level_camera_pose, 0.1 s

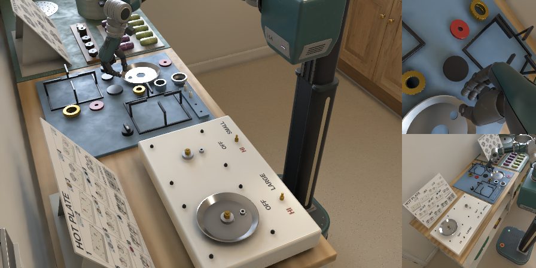R -306 844 1356, 30 94 19, -78 35 -52, 13, tips 15 33 124, 23 61 126, 6 61 125, -10 40 66, -22 39 59. Base. Camera 1767, -1 65 76, 100 2 0
R423711589530594519422535448013t500500500i500500500m500500500r500500500l500500500 B500500500

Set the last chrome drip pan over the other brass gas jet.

R423715589530594519422535448012
